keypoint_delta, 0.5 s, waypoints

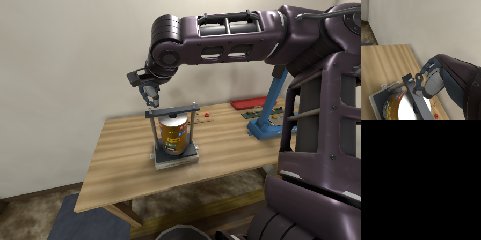R -95 218 317, 0 100 1, -66 -1 75, 10, tips 14 23 91, 15 54 92, 5 38 53, -9 35 47, -18 35 43. Base. Head -20 42. Camera 501, 0 67 74, 100 0 0

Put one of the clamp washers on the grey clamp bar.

R496504494493500506506501491t500504498i501495498m500500500r501499501l501499501 B500500500 E502500
